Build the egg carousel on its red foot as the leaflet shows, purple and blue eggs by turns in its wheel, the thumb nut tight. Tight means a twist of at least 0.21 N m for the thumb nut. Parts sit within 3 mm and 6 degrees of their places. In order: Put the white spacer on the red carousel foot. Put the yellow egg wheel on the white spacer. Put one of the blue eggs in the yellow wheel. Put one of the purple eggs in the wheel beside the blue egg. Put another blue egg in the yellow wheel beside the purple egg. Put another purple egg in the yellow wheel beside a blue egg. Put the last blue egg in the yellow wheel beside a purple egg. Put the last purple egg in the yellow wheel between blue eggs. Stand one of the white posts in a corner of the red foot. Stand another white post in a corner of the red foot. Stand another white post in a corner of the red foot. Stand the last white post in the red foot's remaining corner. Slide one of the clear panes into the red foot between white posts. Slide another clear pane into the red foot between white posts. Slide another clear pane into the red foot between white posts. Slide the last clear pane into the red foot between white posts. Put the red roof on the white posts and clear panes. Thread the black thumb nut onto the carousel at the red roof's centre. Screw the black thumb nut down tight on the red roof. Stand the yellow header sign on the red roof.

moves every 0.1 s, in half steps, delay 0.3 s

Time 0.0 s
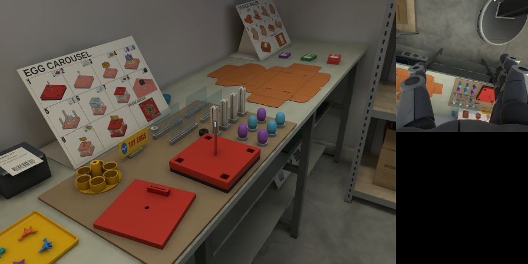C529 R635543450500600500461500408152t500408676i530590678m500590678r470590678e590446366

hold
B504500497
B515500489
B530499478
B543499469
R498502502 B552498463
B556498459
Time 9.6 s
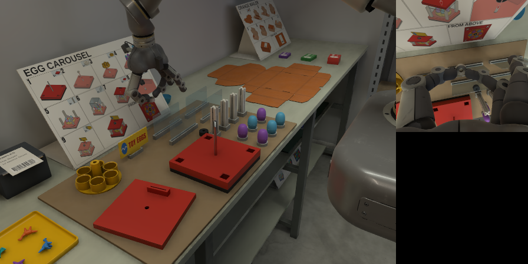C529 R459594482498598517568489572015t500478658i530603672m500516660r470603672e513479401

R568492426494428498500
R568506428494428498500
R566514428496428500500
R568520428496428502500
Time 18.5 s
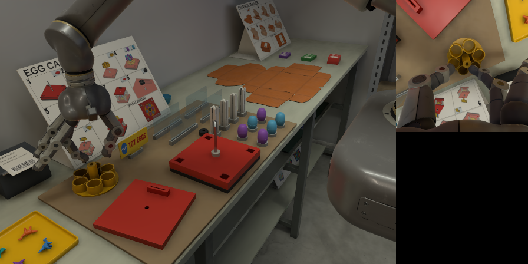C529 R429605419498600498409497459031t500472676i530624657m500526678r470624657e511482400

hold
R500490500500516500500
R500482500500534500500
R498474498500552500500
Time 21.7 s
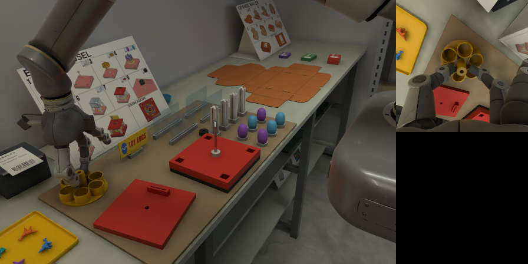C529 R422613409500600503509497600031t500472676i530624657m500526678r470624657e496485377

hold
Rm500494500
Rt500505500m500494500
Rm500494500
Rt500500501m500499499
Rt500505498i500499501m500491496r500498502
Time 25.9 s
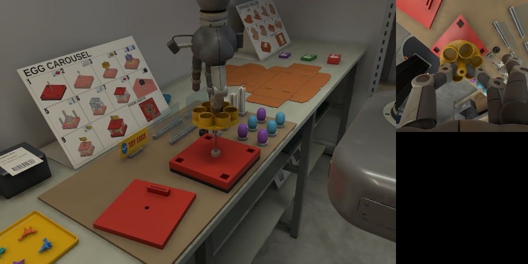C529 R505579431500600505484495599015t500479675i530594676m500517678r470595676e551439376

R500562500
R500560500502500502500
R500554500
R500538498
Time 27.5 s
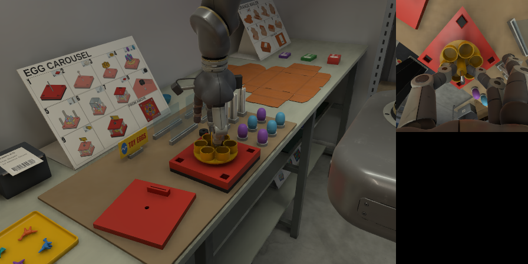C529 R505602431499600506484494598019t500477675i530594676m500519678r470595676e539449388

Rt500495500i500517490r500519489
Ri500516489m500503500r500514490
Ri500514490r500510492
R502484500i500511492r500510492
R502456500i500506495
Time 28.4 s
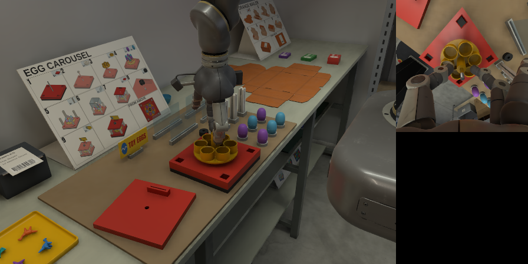C529 R505598431499600506483494598036t500469676i530624658m500529678r470623658e541446386

R578504565498500498500i500502498r500502498
R580524567
R580536565
R578542565
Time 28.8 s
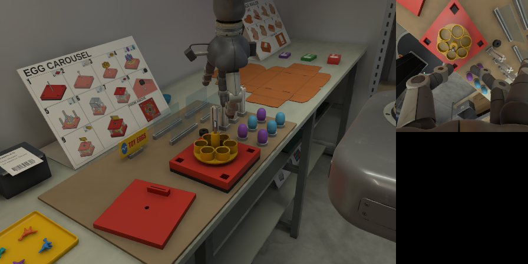C529 R515585439498600505483494598036t500469676i530624657m500529678r470623659e552441382

R576544563500500500500e528530564
R572542560e530532560
R565540552500500500500e525532553
R551538541e519532545
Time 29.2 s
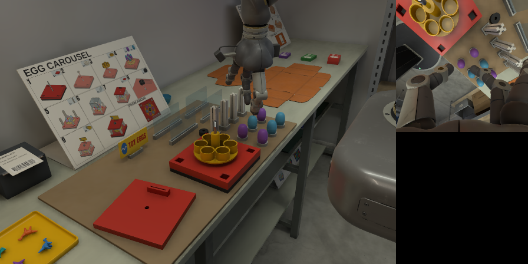C529 R533592454499600504483496598036t500469676i530625657m500529678r470623659e557446394

R536538530e512528537
R521538517e506526530
R508528507e501518520
R502512502
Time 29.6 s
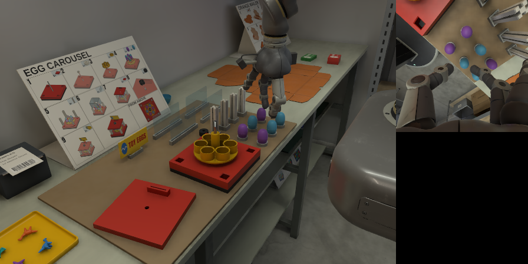C529 R546601466499600503483497598036t500469676i530625657m500529678r470623659e563453406

hold
hold
hold
R500514500
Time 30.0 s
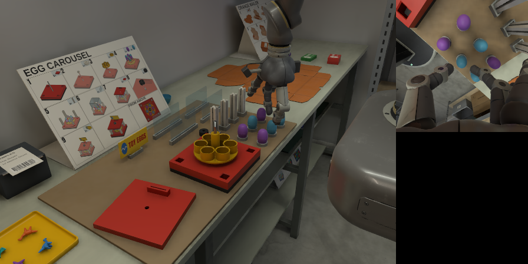C529 R549607468499600503483497598036t500469676i530625657m500529678r470623659e563457411

R500530500
R500532500
R500524500
R502520500
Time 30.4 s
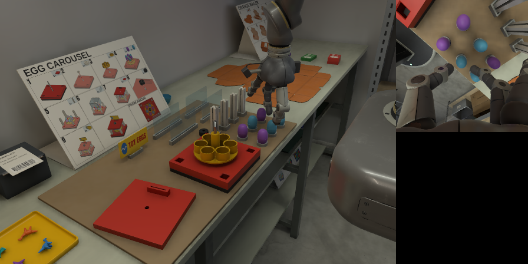C529 R549608468499600504483496598036t500469676i530625657m500529678r470623659e563457412

R500518500
R500510500
hold
hold
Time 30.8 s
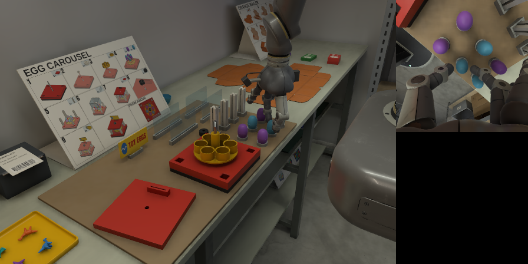C529 R550614468499600504483496598036t500469676i530625657m500529678r470623659e562461415

hold
Rt500504500m500496500r500502498
Rm500495500
R500500500t500504500m500495500
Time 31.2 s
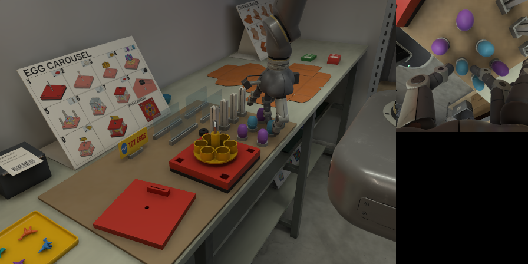C529 R550616468499600504483496598036t500469676i530625657m500529678r470623659e562462416

Rt500504500m500495500
Rt500504500m500495500
Rt500499500m500499500
Rt500502499i500498502m500495498r500501499
Rt500505498i500493506m500491496r500497502
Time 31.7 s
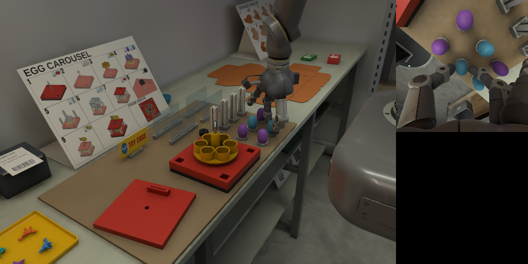C529 R550616468499600504483496598027t500473676i530625657m500524678r470622659e562462416

R500498500i500493506r500493506
R500492500i500492506m500492498r500492506
R500482500i500492506r500494504
R496464496i500492506r500495503
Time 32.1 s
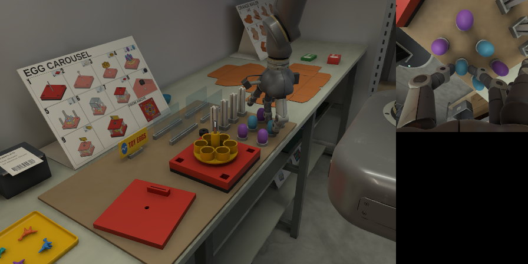C529 R550616468499600504483496598025t500474675i530623659m500522678r470620661e562462416

R487446491i500492505r500493504
R472434474i500492505r500492505
R457430459i500492505r500492505
R445434449i500492505r500494503
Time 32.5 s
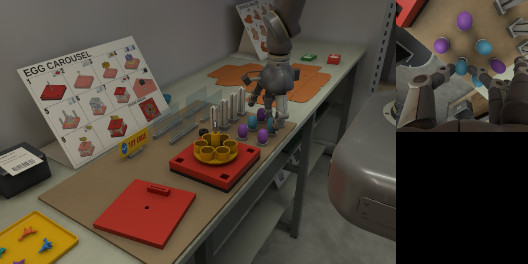C529 R549611468499600504483496598024t500474675i530613667m500522678r470610668e563459413

R439440446
R436446444
R436446442i500498501r500496501
R436446442
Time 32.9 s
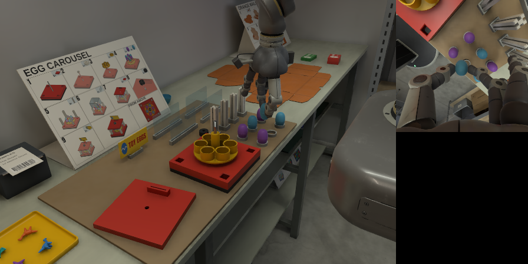C529 R541597460499600504483495598024t500474675i530603673m500522678r470601674e560449400

R436448442r500496502
R434452442
R432458440
R428474436
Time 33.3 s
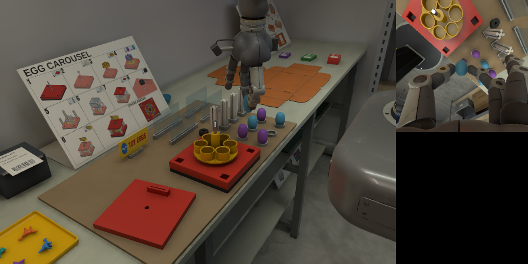C529 R527584447499600504483495598024t500474675i530599675m500522678r470596675e557441386

R428494436
R436530444
R449560457
R468578472500500500500
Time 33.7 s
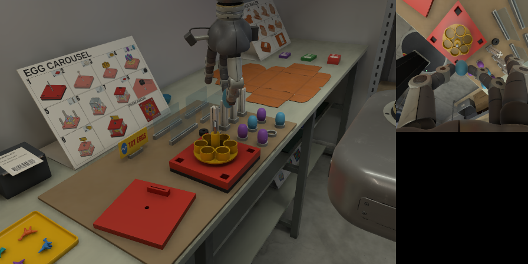C529 R512575433499600504483496599024t500474675i530599675m500522678r470595676e555437375

R485578485500500500500
R496560494
R500540500
R500518500e497508514
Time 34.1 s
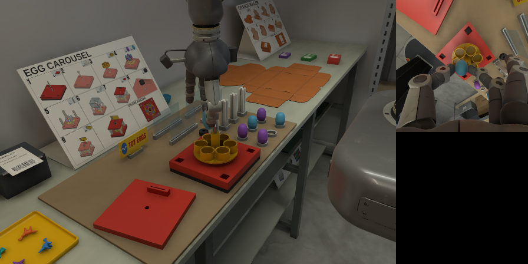C529 R500586424500600504483496598024t500474675i530599675m500522678r470594677e546441378

hold
hold
hold
R500504502498500500500
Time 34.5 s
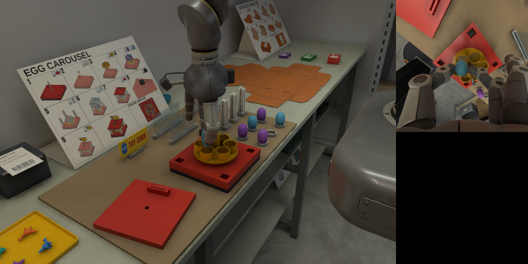C529 R499596423500600504483496599024t500474675i530599675m500522678r470594677e541445383

R500508502498500498500
R500512502
R498516500
R500522500
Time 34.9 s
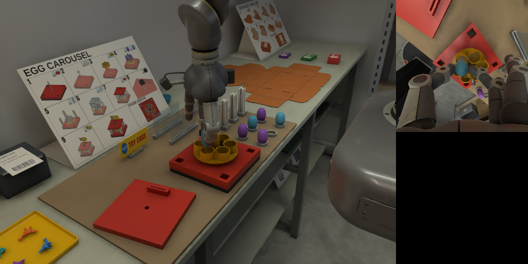C529 R500596423500600503483497599024t500474675i530599675m500522678r470594677e541445383

R500524502
R500522500
R500516500
R500508500
